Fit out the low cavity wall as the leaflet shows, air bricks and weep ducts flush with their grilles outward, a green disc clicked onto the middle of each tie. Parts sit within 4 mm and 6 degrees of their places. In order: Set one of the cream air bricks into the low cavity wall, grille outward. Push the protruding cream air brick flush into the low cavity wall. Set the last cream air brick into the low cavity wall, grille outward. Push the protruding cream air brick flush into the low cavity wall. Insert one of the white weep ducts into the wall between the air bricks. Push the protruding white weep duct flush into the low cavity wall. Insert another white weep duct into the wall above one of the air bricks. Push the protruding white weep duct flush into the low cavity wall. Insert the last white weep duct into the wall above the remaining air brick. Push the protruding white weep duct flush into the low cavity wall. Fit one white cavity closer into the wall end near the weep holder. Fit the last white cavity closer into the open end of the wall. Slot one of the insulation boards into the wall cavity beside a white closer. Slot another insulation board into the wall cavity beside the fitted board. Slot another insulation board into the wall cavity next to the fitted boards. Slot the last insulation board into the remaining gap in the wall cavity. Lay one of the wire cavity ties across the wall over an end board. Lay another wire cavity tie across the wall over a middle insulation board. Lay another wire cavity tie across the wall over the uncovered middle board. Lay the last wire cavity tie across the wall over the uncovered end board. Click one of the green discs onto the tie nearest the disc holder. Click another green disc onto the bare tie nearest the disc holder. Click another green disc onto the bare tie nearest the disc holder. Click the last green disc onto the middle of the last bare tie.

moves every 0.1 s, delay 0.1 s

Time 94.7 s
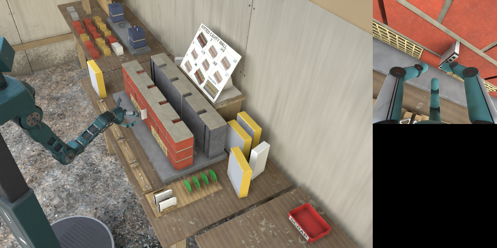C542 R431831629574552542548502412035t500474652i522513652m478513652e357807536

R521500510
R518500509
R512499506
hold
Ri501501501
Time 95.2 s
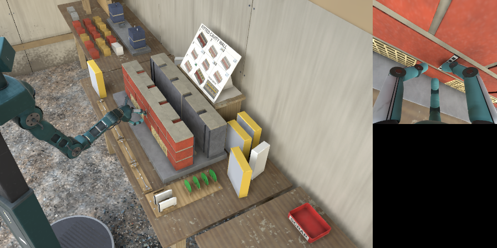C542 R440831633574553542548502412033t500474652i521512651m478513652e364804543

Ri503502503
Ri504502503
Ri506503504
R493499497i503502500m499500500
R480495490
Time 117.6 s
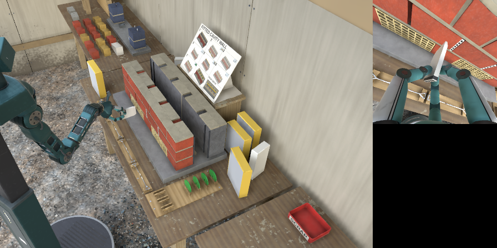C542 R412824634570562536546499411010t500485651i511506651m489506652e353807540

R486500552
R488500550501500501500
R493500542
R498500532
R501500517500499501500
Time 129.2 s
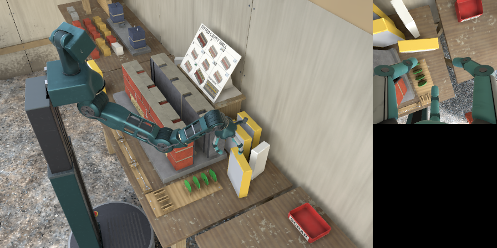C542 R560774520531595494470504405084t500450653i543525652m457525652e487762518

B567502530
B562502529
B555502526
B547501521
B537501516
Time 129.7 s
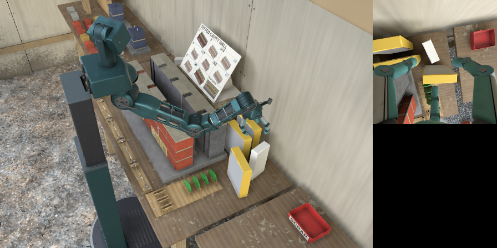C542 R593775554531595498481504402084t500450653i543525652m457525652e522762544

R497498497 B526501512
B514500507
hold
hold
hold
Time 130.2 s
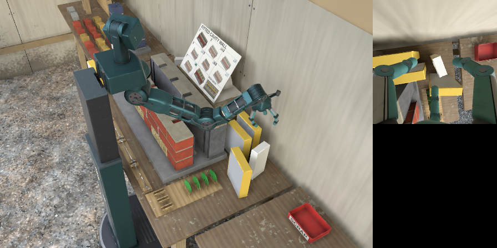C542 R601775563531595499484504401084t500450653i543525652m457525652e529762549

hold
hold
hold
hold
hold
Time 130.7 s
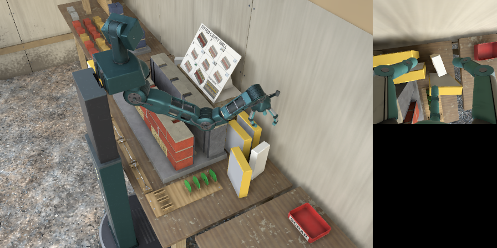C542 R601775562531595499484504401084t500450653i543525652m457525652e529762549

R498512496500501503500
R498526492501503506500
R498536489502506511500
R498537488502508514500
R497537488502508515500
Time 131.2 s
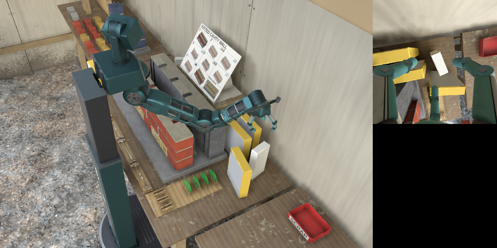C542 R600783559523597499480504402084t500450653i543525652m457525652e528764548

R497536488502507514500
R498533491501506511500
R499528494500504507500
R499517497500502503500
hold
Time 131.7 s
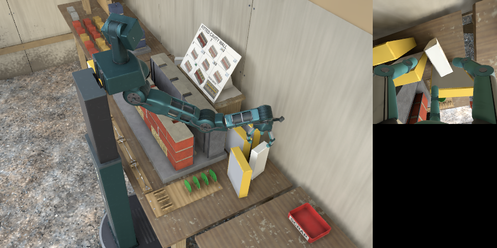C542 R598802554500600500468500405084t500450653i543525652m457525652e529761545

hold
hold
hold
hold
R501500501
hold
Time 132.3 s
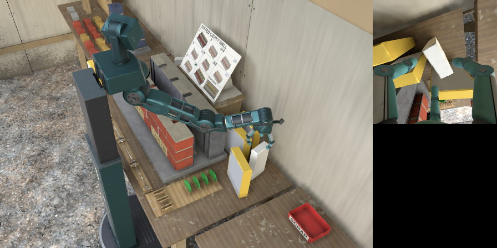C542 R598803554500600500467500406084t500450653i543525652m457525652e529761545

hold
hold
R500511501500499500500
R501523501500498500500
R501526501
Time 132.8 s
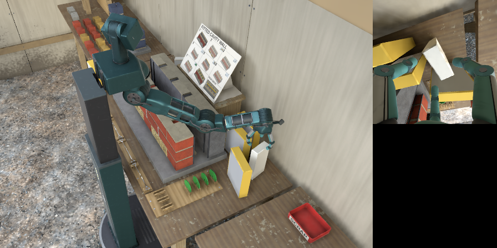C542 R598807554500600500469500405084t500450653i543525652m457525652e528762545

R501519501
R500511500
hold
hold
hold
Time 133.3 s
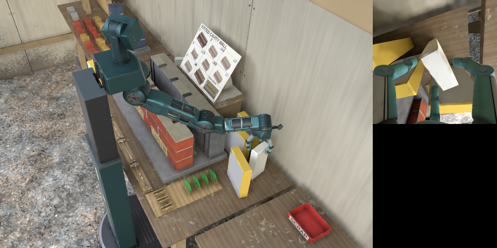C542 R598813554500600500469500405084t500450653i543525652m457525652e528763546

Rt500511500i490494500m510494500
Rt500521501i485492500m513493501
Rt500521500m513493501
Rt500518499m513493500
Rt500516498i494497500m513492499
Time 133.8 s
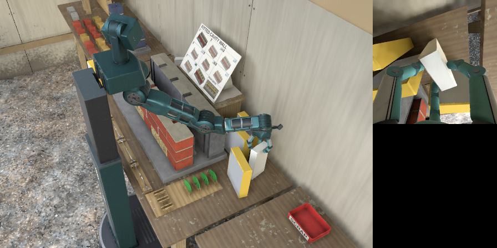C542 R598813554500600500469500405051t500471653i533519653m470517653e528763546

Rt500520496i490494499m513492499
Rt500521495i485491498m513493499
Rt500519495i482490496m513492498
Rt500514494i480488494m513492496
Rt500508494i479488494m509495496
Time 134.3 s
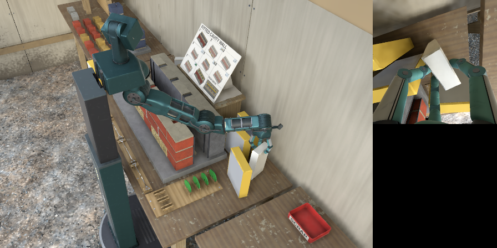C542 R598812554500600500469500405034t500484653i538522655m486508653e528763546

hold
hold
R500485501t500489501m489506500
R500469500501502500500t500484502m490506499
R503454497501507499500t500480503m490506499
R504448492501513498500t500487502m492505499
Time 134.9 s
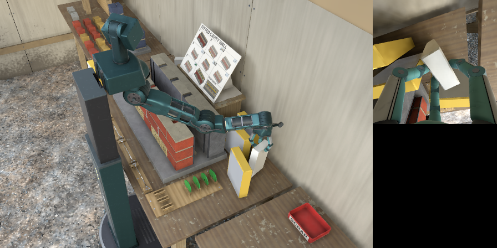C542 R599807554500600500468500405042t500475652i535520654m480511652e528762546

R505444488500517497500t500500502m497502501
R506443486500519496500t500509500m504498502
R507444485500520496500
R507446484500520496500
R506447483501520497500m514492497
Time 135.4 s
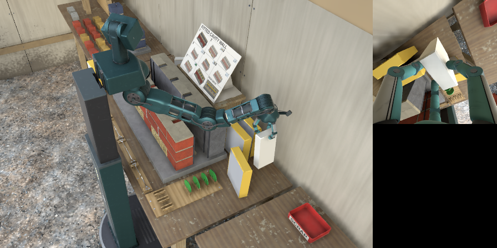C542 R602779549506600500442504419050t500466655i531518654m473515654e531754543

R505448483503519498500t500506499m516491496
R506446484504519499500m514492496
R508447484505519500500t500503499i483491494m512494496
R510446485505520500500t500502500m510495497
R511446485505519500500t500501501m510496497
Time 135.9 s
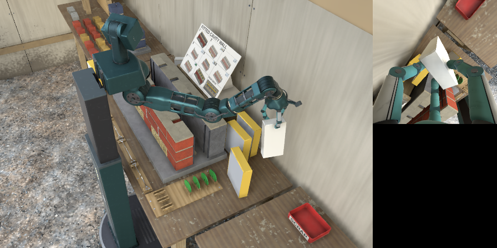C542 R605752540509600503418509444047t500469655i532519654m477514655e535737538

R509451486503516500500
R507460487502513499500
R504477493501508499500
hold
hold
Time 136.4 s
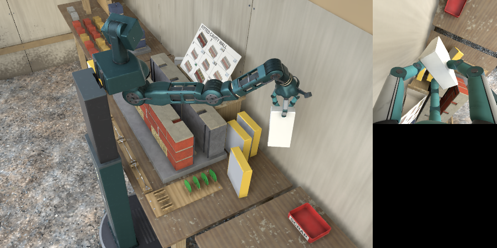C542 R609730534510599507406512468048t500468656i532519654m476514655e534712536

R501500501
R500499500
hold
hold
B495500506
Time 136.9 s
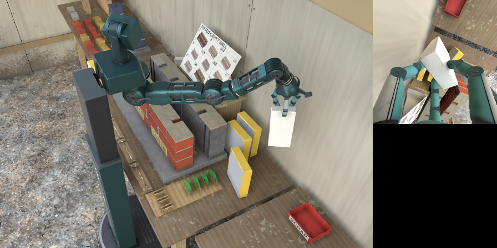C542 R610730534510599507406512468048t500468656i532519654m476514655e534712536

B486500517
B476499530
R495497501 B467499540
B458498550
B450498559
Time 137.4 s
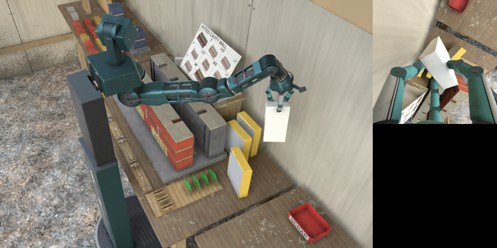C542 R601730546509599508409512460048t500468656i532519654m476514655e523712541

R498498500 B444497568
B439496574
B436495580
B435495580
R499499499 B434495580
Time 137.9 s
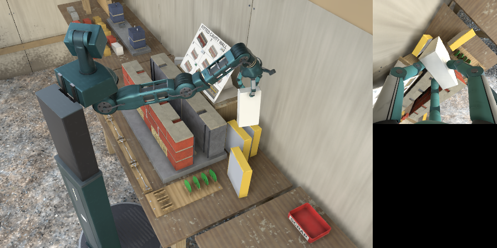C542 R570730572507599510423512437048t500468656i532519654m476514655e495712548

B436495578
B439496574
B443496569
B449497562
B457497554
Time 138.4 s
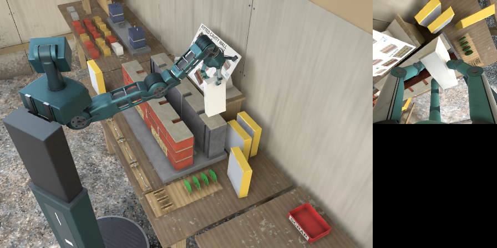C542 R531730589504599511443512419048t500468656i532519654m476514655e467712546

R502500500 B466498542
B475498530
B484499517
R502501501
R502501500
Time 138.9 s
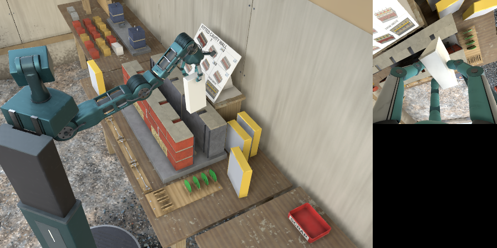C542 R513730593503599512453512413048t500468656i532519654m476514655e457712543

hold
hold
hold
hold
hold
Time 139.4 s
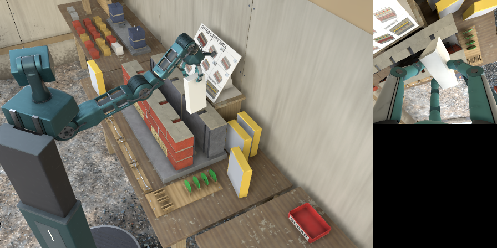C542 R514730593503599512453512413048t500468656i532519654m476514655e457712543

hold
hold
R505506489498501500500
R510513476497502501500
R515520464494504502500
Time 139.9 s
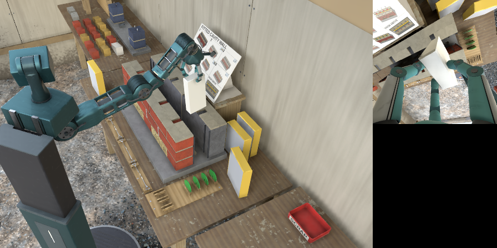C542 R514731592503599511453511413048t500468656i532519654m476514655e457713543

R517522461492505503500
R514521467493504502500
R509519479496502501500
R504512490498501500500
hold
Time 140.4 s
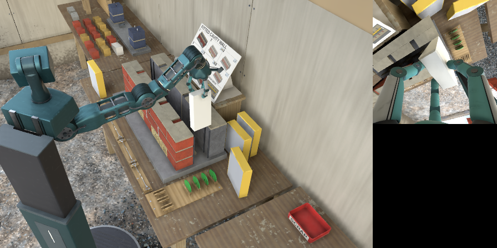C542 R522742575500600501447501415048t500468656i532519654m476514655e461720536

hold
hold
hold
R501500499502501501500
R501501498504502503500
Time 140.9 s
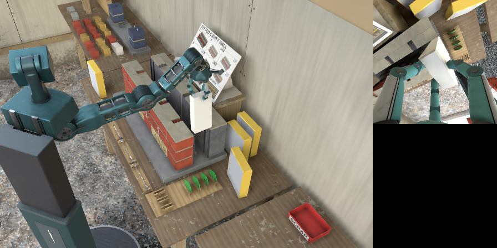C542 R522743574500600501446501416048t500468656i532519654m476514655e461720536

R501504497505502503500
R501507497505502503500
R501513498
R500518499501501501500
R500525501
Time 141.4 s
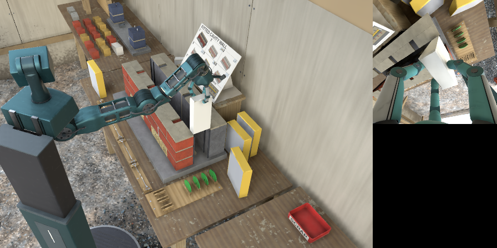C542 R522748574496600508444504417048t500468656i532519654m476514655e463725533

R500530501
R500538500
R499546499
R499552499
R500552500
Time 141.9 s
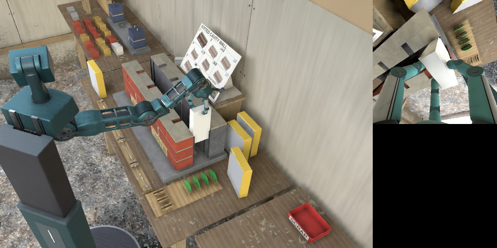C542 R522767574495600508444504417048t500468656i532519654m476514655e462739533

R500552500
R499551500
R499548500
R500543500
R500534500
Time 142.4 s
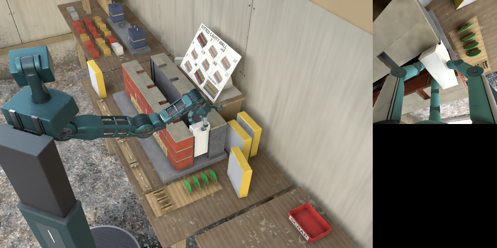C542 R522793574495600508444504417048t500468656i532519654m476514655e458756531

R500523500
R500511500
hold
hold
R500500500t500490499i513507500m493504497
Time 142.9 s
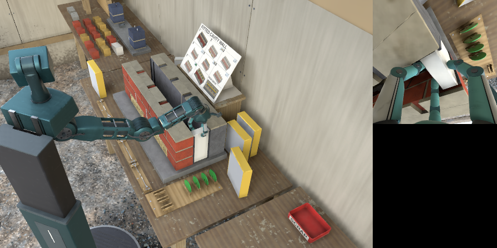C542 R522802574495600508444504417048t500468656i532519654m476514655e456760530

Rt500485498i516510499m491505497
Rt500481498i517510500m491505497
Rt500480499i507504500m498501498
Rt500481501i497498500m501499500
Rt500484504i493496500m501499502
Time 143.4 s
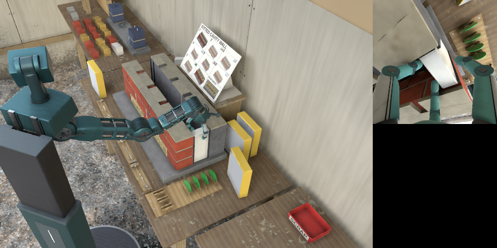C542 R522802573495600508444504417066t500460653i547527654m474515650e456761530

Rt500486504m503498503
R504501502i496498500m504498503
R504502502500500500500m502499503
Rm501499501
Rm500500499
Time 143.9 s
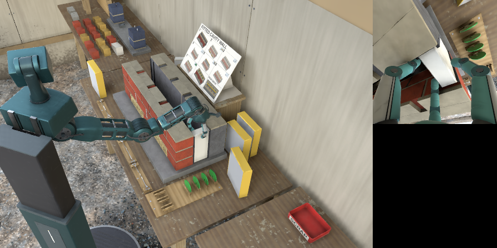C542 R521801573496600508444504417063t500456657i541523654m476514655e456761530

Rm497502497
R504500503t500492500m496502498
R504486503t500497500m499500500
R502471504t500499500i501500500m501499502
R492464507500497500500t500499500i502501500m501500502
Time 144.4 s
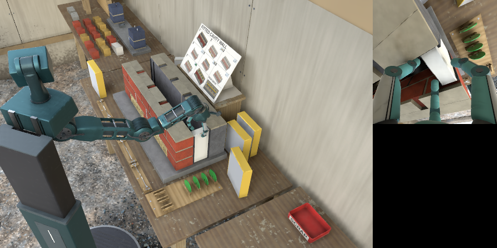C542 R522796574495600508444504417064t500456657i541523654m474515654e457759530

R478466512500493499500t500497500m500500501
R463475519500490499500t500498497i506503499m492504499
R454484524500487498500t500497496i510506499m486508498
R450491527500486498500t500494496i513508499m484509498
R450494527501485498500t500495498m488507499
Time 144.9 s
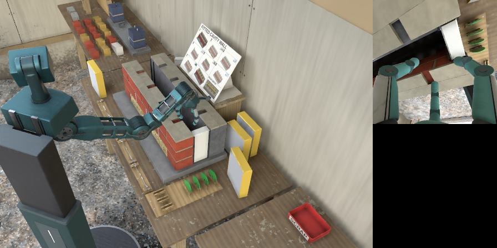C542 R504784584498600508461507408084t500451653i551529653m463521653e450765537

R450495527501484498500t500498499i504502499
R450495526501484498500i499500500
R449496526502484497500t500501500i497499500
R449497526502484497500i497498500
R449499526502484497500i496498500
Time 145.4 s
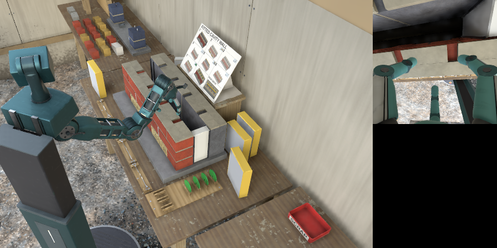C542 R478782597501599511489511401091t500449653i553530653m457525653e439773545

R449499526501484497500i496498500
R450499526501484497500i496498500
R450499526501484497500i496498500
R450500525501484497500i496498500
R449501525501485498500i496497500
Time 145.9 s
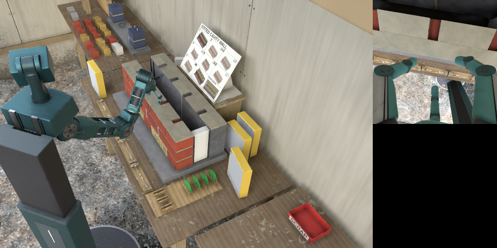C542 R454781609504599513515512402087t500449653i548528653m457525653e429777551

R449501525500485498500
R450501525500486498500
R449501525500487498500
R449501524500488499500
R448500523499489500500
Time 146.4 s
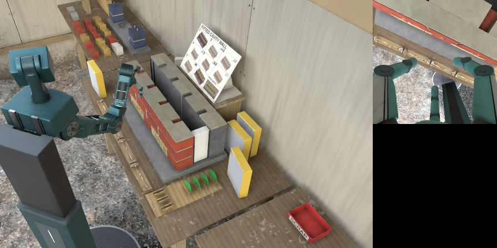C542 R427782622505599514540511409085t500449653i544526653m456525653e415779560

R448500523499489500500
R448500522499490500500
R448501521499491500500
R448501519499492501500
R447500519499493501500
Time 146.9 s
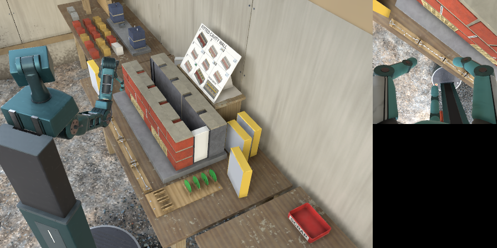C542 R400782633503599512556509417085t500449653i544526653m456525653e400776567

R446500517498494501500
R446500516499494502500
R446501515499494502500
R446500515499494501500
R446500515500494501500
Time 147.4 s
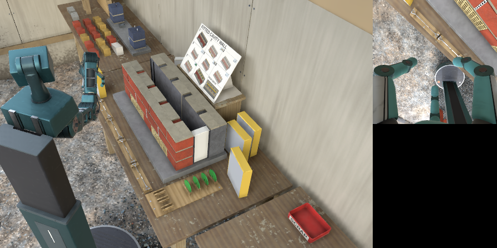C542 R369783642499600509565507425085t500449653i544526653m456525653e382770574

R447500516500494501500
R454501516501495501500
R463500515501496500500
R479500509
R493499504
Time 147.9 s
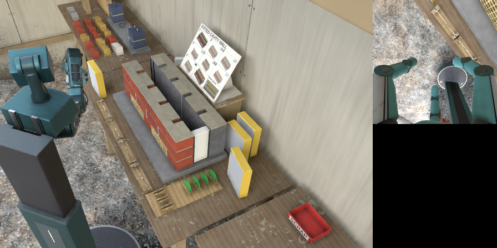C542 R347783649498600509571507430085t500449653i544526653m456525653e370762577

hold
hold
hold
hold
B503500503
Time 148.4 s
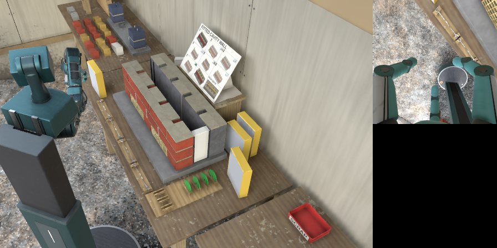C542 R347783650498600509571508430085t500449653i544526653m456525653e370762577

B510500512
B522501527
R500502502 B534502546
B545503563
R498503504499499500500 B554505573
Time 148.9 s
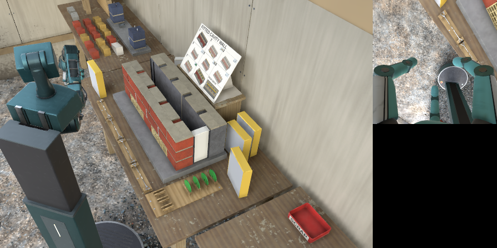C542 R340782656497599510575509435085t500449653i544526653m456525653e369762584

R497501502 B561506581
B566507585
B569508585
B569508584
B567508578
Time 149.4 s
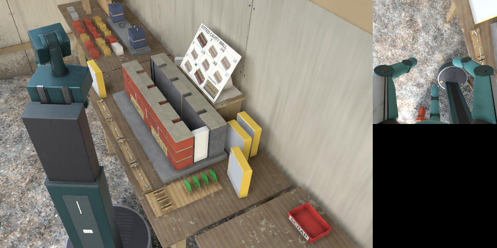C542 R301783672495600508591508458085t500449653i544526653m456525653e350762609

B563507571
B557506562
B548505551
R502499498 B538504539
B527504525
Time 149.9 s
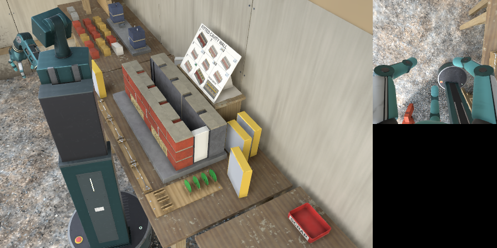C542 R262783678493600506598508483085t500449653i544526653m456525653e322762630

R502498498 B515503511
R502498499 B505503499
B501503492
B503503487
B507503479
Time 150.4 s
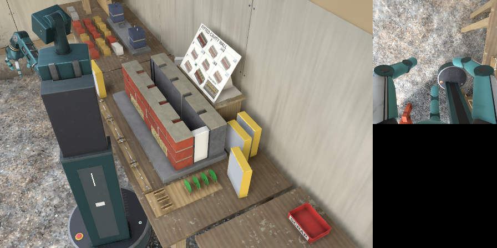C542 R261783680493600506598508483085t500449653i544526653m456525653e321762634

R500501503 B510503469
R500502504500501500500 B512502458
B514502448
R502499500 B516502440
B518501433
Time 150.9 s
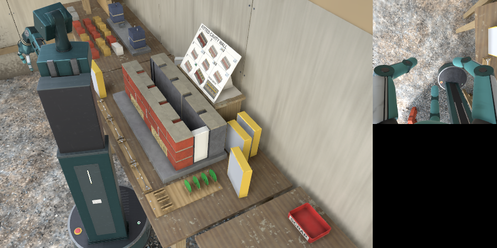C542 R277783702494600508595508470085t500449653i544526653m456525653e330762647

R501500501 B520501425
B522501418
R501501502 B523500413
B525500407
B526499403
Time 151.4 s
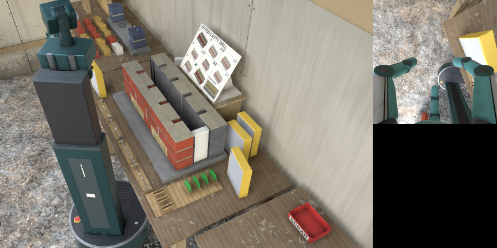C542 R313783734496600509585508448085t500449653i544526653m456525653e352762668

B527499399
R502500500 B527498396
B528498396
B528497396
B528497397
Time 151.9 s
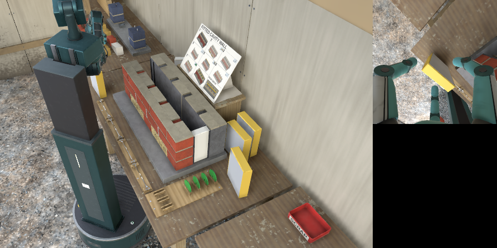C542 R369783760499600510564508424085t500449653i544526653m456525653e385762685

B528497398
B528497403
B527497406
B526497410
B524497415
